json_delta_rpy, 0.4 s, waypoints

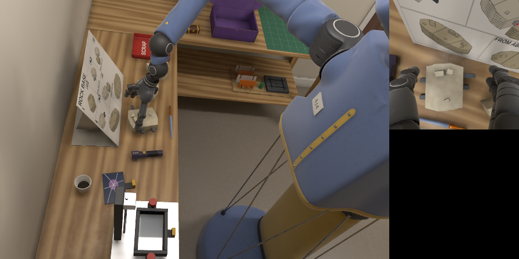R 680 -399 77, 31 4 -95, 20 -98 2, 152, tips 0 -91 177, 15 89 178, -15 89 178. Base. Camera 722 578 1290, -20 -58 -79, -98 9 18

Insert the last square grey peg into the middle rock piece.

{"arm": {"position": {"x": -1.0, "y": 2.3, "z": -38.6}, "rotation": {"roll": -0.7, "pitch": -2.1, "yaw": 3.9}, "thumb": {"thumb_x": 0.0, "thumb_y": 4.1, "thumb_z": 0.1}, "index": {"index_x": 0.0, "index_y": -3.9, "index_z": 0.1}, "middle": {"middle_x": 0.0, "middle_y": -3.3, "middle_z": 0.4}}}
